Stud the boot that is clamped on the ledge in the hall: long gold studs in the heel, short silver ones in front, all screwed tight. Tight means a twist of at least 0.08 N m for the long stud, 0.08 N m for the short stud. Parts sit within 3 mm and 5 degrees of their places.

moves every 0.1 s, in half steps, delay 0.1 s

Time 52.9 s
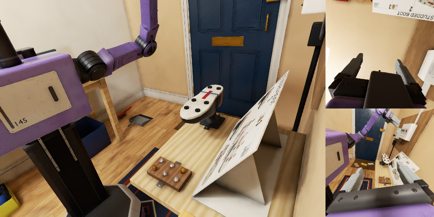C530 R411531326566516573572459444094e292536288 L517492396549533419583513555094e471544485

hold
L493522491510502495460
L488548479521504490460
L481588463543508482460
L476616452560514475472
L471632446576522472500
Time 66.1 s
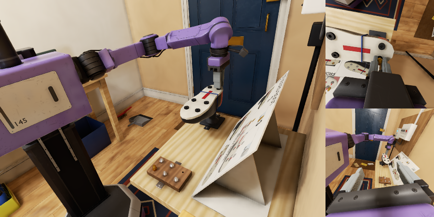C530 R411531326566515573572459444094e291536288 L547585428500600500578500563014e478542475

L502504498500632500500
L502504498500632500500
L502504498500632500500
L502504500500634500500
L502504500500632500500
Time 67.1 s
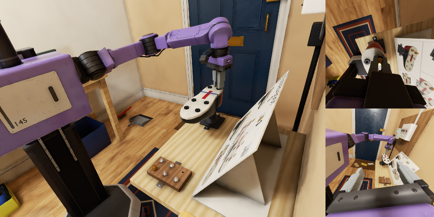C530 R411531326566516573572459444094e291536288 L547585428500600500542500409014e478542475

hold
hold
L500504500500500500510
hold
hold
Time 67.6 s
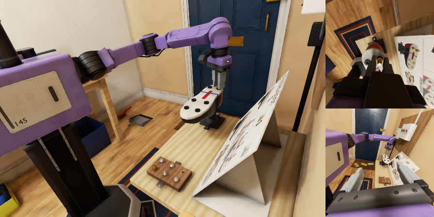C530 R411531326566516573572459444094e291536288 L547585428500600500540500408024e478542475

hold
L500502500500484500500
L500502500500460500500
L500502498500428500500
L500502498500398500500
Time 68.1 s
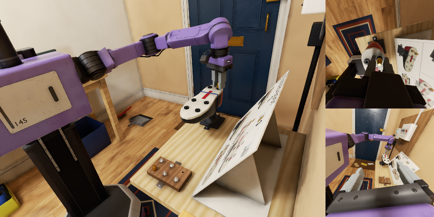C530 R411531326566516573572459444094e291536288 L547585428500600500559500419024e478542475

L500502500500378500500
L500500500500370500500
L500500500500368500500e502504500
L500502500500368500500
L500502500500368500500
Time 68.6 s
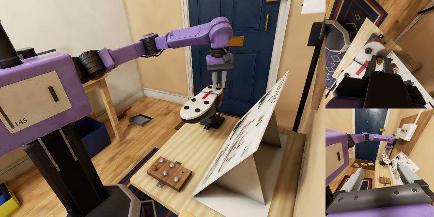C530 R411531326566516573572459444094e291536288 L547585428500600501600500506024e478542475

L500502500500370500500
L500500500500370498500
L500502500500368498500
L500502500500368500500
L500504500500368500500
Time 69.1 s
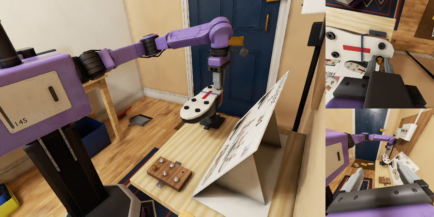C530 R411531326566516573572459444094e291536288 L547585428500600500546500589024e478542475

L500504500500368500500
L500502500500368500500
L500502500500368500500
L500502500500368500500
L500502500500368500500
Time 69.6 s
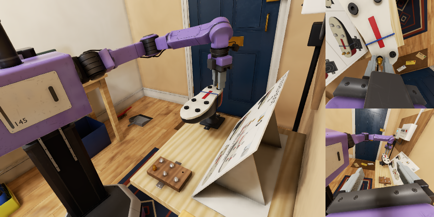C530 R411531326566516573572459444094e291536288 L547585428500600500446500584024e478543475

L500502500500370500500
L500502500500382500500
L500502500500404500500
L500502500500434500500
L500502500500466500500
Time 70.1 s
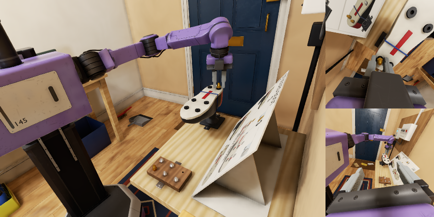C530 R411531326566516573572459444094e291536288 L547585428500600500401500516024e478543475

hold
hold
L498502498500500500486
hold
hold
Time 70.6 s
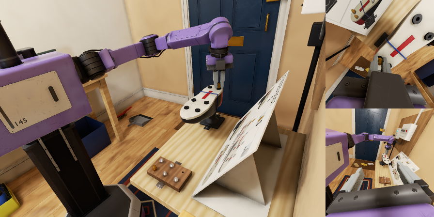C530 R411531326566516573572459444094e292536288 L547585428500600500401500510014e478543475

hold
L502502500500514500500
L502502500500540500500
L502502500500572500500
L502502500500602500500
L502502500500622500500e502502500
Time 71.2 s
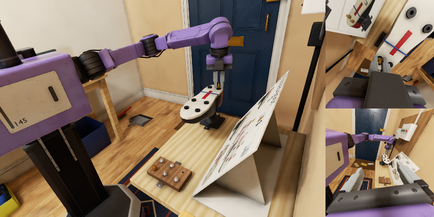C530 R411531326566515573572459444094e291536288 L547585428500600500408500539014e478543475

L502502500500630500500
L502502500500632498500
L502502500500632498500
L502502500500634500500
L502502500500634500500
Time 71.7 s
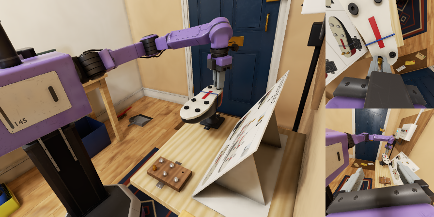C530 R411531326566515573572459444094e291536288 L547585428500600500484500599014e478543475

L502502498500632500500
L502502498498632500500
L502502498498632500500
L502502500498632500500
L502502500500632498500
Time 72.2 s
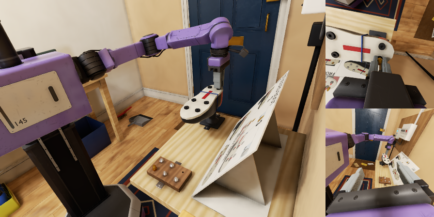C530 R411531326566516573572459444094e292536288 L547585428499600500577500563014e478542475

L502502500500632498500
L502502500500634500500
L502502500500632500500
L502504500500632500500
L502504498500632500500
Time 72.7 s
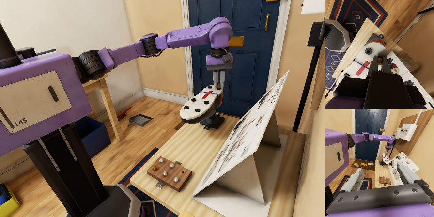C530 R411531326566515573572459444094e291536288 L547585428500600500594500465014e478542475

L502502500500620500500e502504500
L502502500500598500500
L502502500500566500510
L502502500500534500500
L500504500
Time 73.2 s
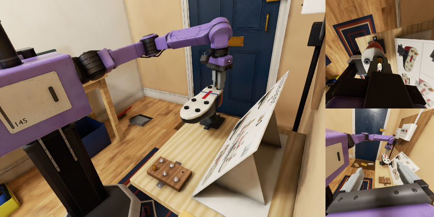C530 R411531326566516573572459444094e292536288 L547585428500600500543500410024e478542475

hold
L498502498500486500500
L498502500500460500500
L500502500500428500500
L500502500500398500500
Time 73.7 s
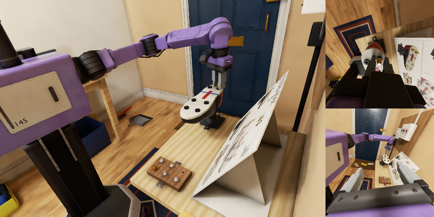C530 R411531326566516573572459444094e292536288 L547585428500600500554500416024e478542475

L500502500500380500500
L500502500500370500500
L500502500500368500500
L500502498500368500500
L500502498500368498500
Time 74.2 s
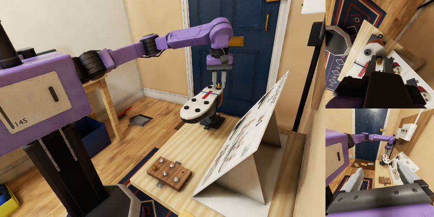C530 R411531326566516573572459444094e292536288 L547585428499600500600501495024e479542475

L500502500500368498500
L500502500500368500500
L500502500500370500500
L500502500500370500500
L500502500500368500500
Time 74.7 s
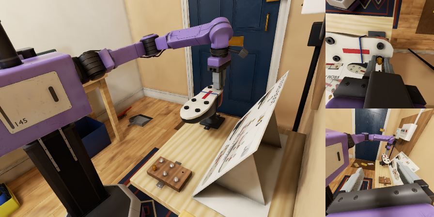C530 R411531326566516573572459444094e292536288 L547585428500600500555500584024e478543475

L500502500500368500500
L500502500500368500500
L500502500500368500500
L500502500500368500500
L500502500500368500500
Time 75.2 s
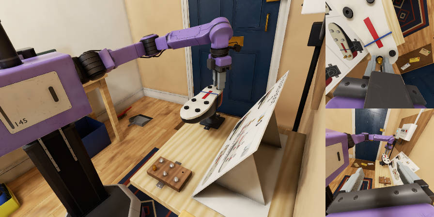C530 R411531326566516573572459444094e292536288 L547585428500600500455500590024e478543475

L500502500500370500500
L498504500500382500500
L498504500500402500500
L500502500500434500500
L500502500500466500500
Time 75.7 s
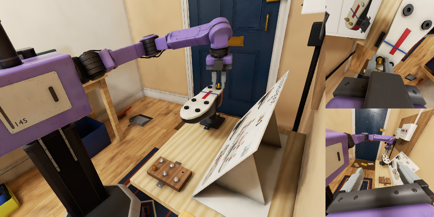C530 R411531326566516573572459444094e292536288 L547585428500600500402500520024e478543475

hold
L500502500
L500502500500500500486
hold
hold
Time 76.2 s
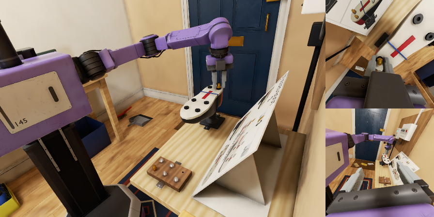C530 R411531326566516573572459444094e292536288 L547585428500600500401500510014e478543475

hold
hold
L502502500500500500496
L502502500500500500505
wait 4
L502502500500526500500
L502502500500556500500
L502502500500592500500
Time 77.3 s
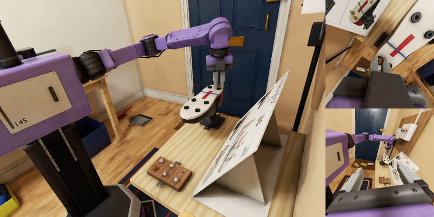C530 R411531326566515573572459444094e292536288 L547585428500600500403500524014e478543475

L502502500500614500500
L502502500500628500500
L502502500500632498500
L502502500500634498500
L502502500500634498500
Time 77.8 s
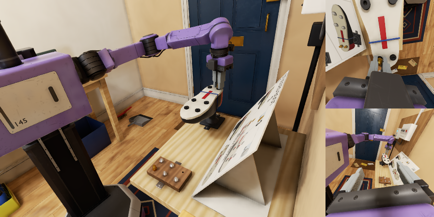C530 R411531326566515573572459444094e292536288 L547585428500600500464500593014e478542475

L502502500500634500500
L502502500500634500500
L502502500500632500500
L502502498500632500500
L502502498500634500500
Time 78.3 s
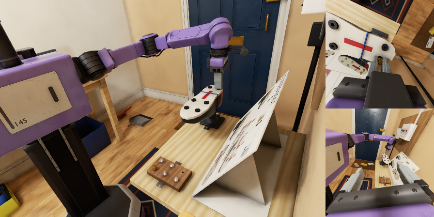C530 R411531326566515573572459444094e292536288 L547585428499600500562500578014e478542475

L502502498498634500500
L502502500498634500500
L502502500498634500500
L502502500500634500500
L502502500500634498500
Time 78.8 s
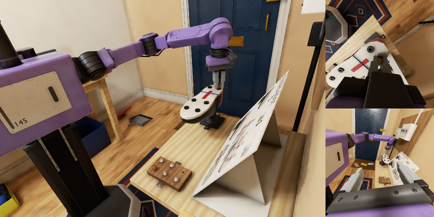C530 R411531326566515573572459444094e292536288 L547585428499600500599501486014e478541475

L502502498500632498500
L502502498500628500500
L502502498500610500500
L502502498500586500510
L500502500500550500500
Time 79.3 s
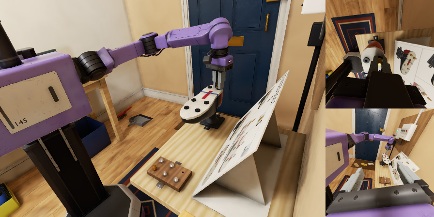C530 R411531326566516573572459444094e292536288 L547585428500600500550500413024e478541475

L500502500500524500500
L500502500500506500500
L500502500500494500500
L500502500500454500500
L500502500500410500500
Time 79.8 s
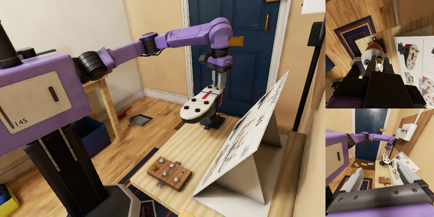C530 R411531326566516573572459444094e292536288 L547585428500600500548500412024e478541475

L500502500500378500500
L500502500500368500500
L500502500500368500500
L500502498500368500500
L498502498500368500500e502506500
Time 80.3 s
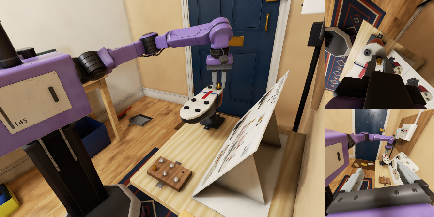C530 R411531326566516573572459444094e292536288 L547585428500600500600500493024e478541475

L498502500500368500500
L500502500500368500500
L500502500500366500500
L500502500500366500500
L500502500500368500500
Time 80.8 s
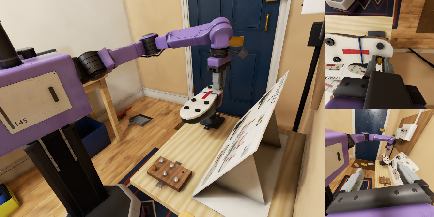C530 R411531326566516573572459444094e292536288 L547585428499600500556500583024e478542475

L500502500500368500500
L500502500500368500500
L500504500500368500500
L500502500502368500500
L500502500502368500500
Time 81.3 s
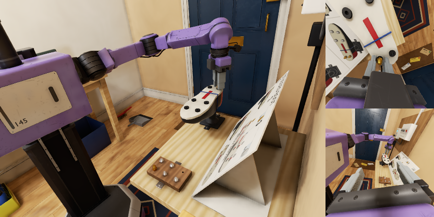C530 R411531326566516573572459444094e292536288 L547585428500600500457500590024e478542475

L500502500500366500500
L500502498500366500500
L500502500500368500500
L500502500500368500500
L500502500500368500500
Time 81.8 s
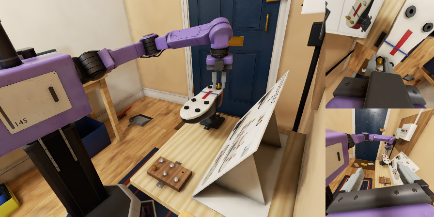C530 R411531326566516573572459444094e292536288 L547585428500600500400500507024e478542475

L500502500500368500500
L500502500500370500500
L498502500500390500500
L498502500500416500500
L500504500500452500500
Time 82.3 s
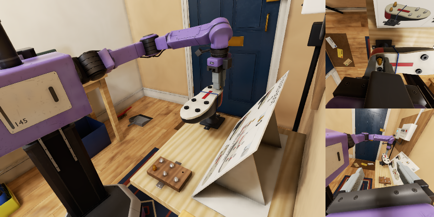C530 R411531326566516573572459444094e292536288 L547585428500600500434500425024e478543475

L500504500500478500500
hold
L500502500500500500486
hold
hold
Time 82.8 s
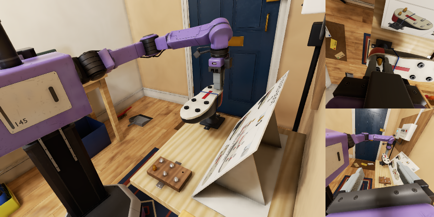C530 R411531326566516573572459444094e292536288 L547585428500600500441500419014e478543475

hold
L500502500500504500500
L500502500500526500500
L500502500500552500500
L500502500500586500500
L500502500500608500500
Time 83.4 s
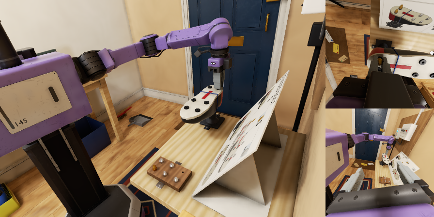C530 R411531326566516573572459444094e292536288 L547585428500600500426500433014e478542475

L500502500500622500500
L500502500500626500500
L500502500500628500500
L502502500500628500500
L502502500500628500500e502504500
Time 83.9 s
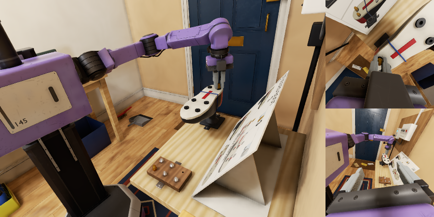C530 R411531326566516573572459444094e292536288 L547585427500600500403500523014e478542475

L502502500500628500500
L502502500500628500500
L502502500500628500500
L502502500500628498500
L502502500500628498500
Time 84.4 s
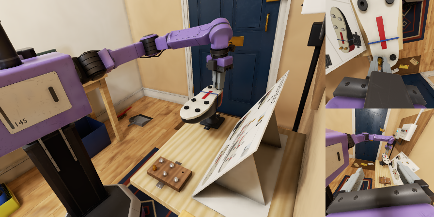C530 R411531326566515573572459444094e292536288 L546586428499600500467500595014e478542475

L502502500500628500500
L502502500500628500500
L502502500498628500500
L502502498498628500500
L502502498500628500500
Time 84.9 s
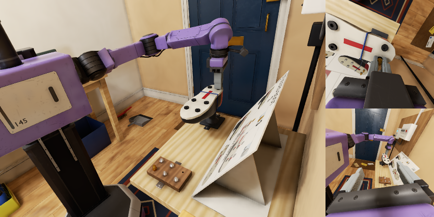C530 R411531326566516573572459444094e292536288 L546586428499600500563500578014e478542475

L502502498500628500500
L502502498500628500500
L502502498498628500500
L502502498498628500500
L502502498498626500500
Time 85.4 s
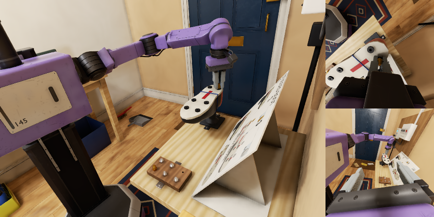C530 R411531326566516573572459444094e292536288 L547586428500600500599500489014e478541475

L500502498500616500500
L500502498500600500500
L500502498500578500500
L500502498500556500500
L500502498500534500500
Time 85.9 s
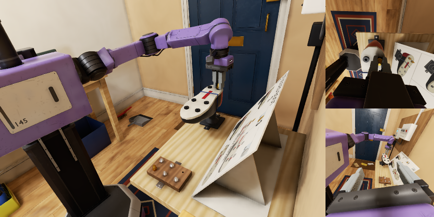C530 R411531326566516573572459444094e292536288 L547586428500600500562500421014e478541475

hold
hold
hold
L502502498500500500512
hold
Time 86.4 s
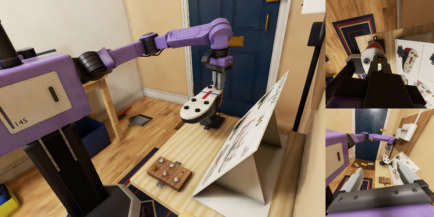C530 R411531326566516573572459444094e292536288 L547586428500600500553500415014e478541475

hold
hold
L498498500500500498500
L498472498500500494500
L491448491499502486500
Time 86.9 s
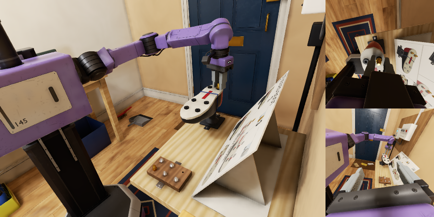C530 R411531326566516573572459444094e292536288 L547585427501600500553500415026e478541475

L467444461495502466500
L436458429489504445500
L414476405485504435500
L403486394479506438500e465548543
L395494390481508461500
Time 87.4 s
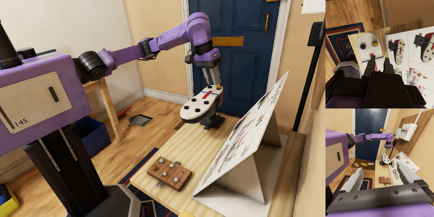C530 R411531326566516573572459444094e292536288 L536575414535594494547477415026e471551485

L389502391483508485500
L387504391484510503500
L385506391487510511500
L383504391487512513500
L381506392487512515500
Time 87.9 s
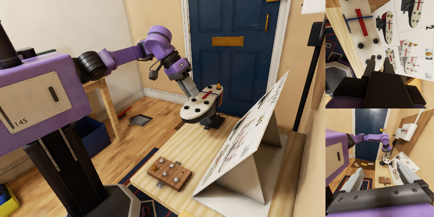C530 R411531326566516573572459444094e292536288 L511574389543588480539462416026e475544480

L381512393487512515500
L383524395487512515500
L390550403494510521500
L401580416504510526500
L421614440523508536500
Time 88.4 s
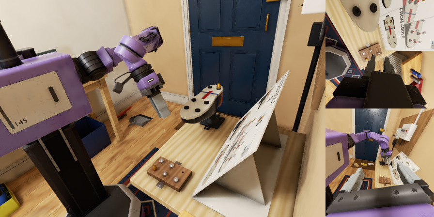C530 R411531326566516573572459444094e292536288 L485580366531590470537460416026e483531462

L441636465540506541500e530494383
L463642485545504540500e525512390
L480632498541504535500e519526410
L490602505526502522500
L496570504
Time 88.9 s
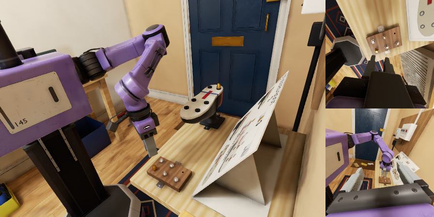C530 R411531326566516573572459444094e292536288 L475608359503600497540496409026e489533440

L498538502502500504500
hold
hold
hold
hold
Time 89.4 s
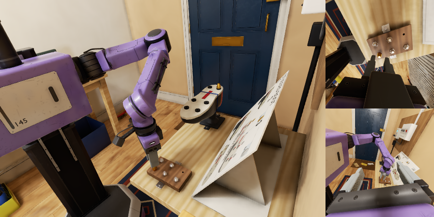C530 R411531326566516573572459444094e292536288 L475614360500600499540500408026e489535439

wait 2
L500520502502502500500
L500538502502504500500
L500548502
L500544502
L500532500
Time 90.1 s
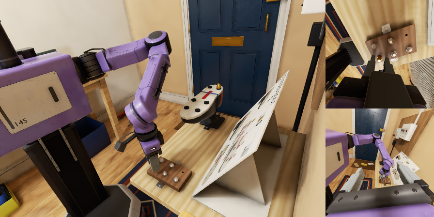C530 R411531326566516573572459444094e292536288 L475621360500600501538501408026e490537437

L500520500
L500510500
hold
hold
L500502500500502498483
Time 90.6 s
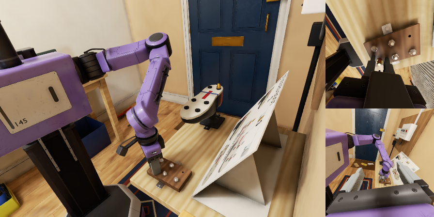C530 R411531326566516573572459444094e292536288 L475624360500600500538500408026e490538436

hold
L500502500500500500500
hold
hold
hold
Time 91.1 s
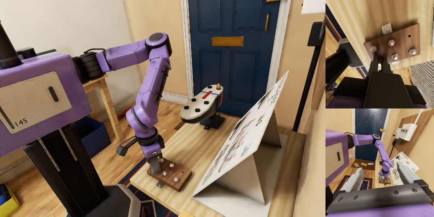C530 R411531326566516573572459444094e292536288 L475624360500600500538500408014e490538436

L498478500
L500450500498496498500
L502412496487468493500
L504390496477436488500
L508384495465408487500
L512392499455396488500
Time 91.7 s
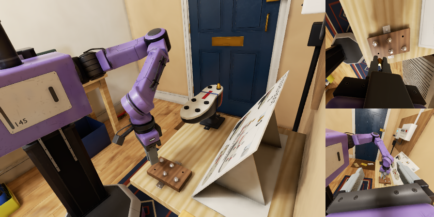C530 R411531326566515573572459444094e292536288 L475607359506599492560489420014e488533446

L518402502449390494500
L523410510448390498500
L532418521452388508500
L537426533457388516500
L544440543462386523500
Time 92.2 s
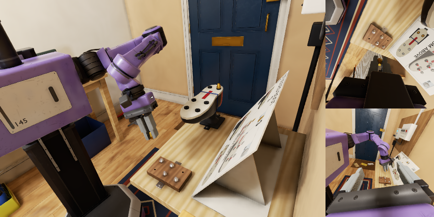C530 R411531326566515573572459444094e292536288 L480585362527591469596472501014e484534462

L548452550466386529500
L553464556466386531500
L553476560468386531500
L555486560466386529500
L555492562466386527500
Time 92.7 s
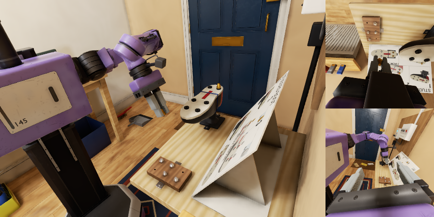C530 R411531326566515573572459444094e292536288 L491575374534589471559503581014e479540474

L555498562464386527500
L555502562464384525500
L555504562462384523500
L555504562462386521500
L555504562460386521500
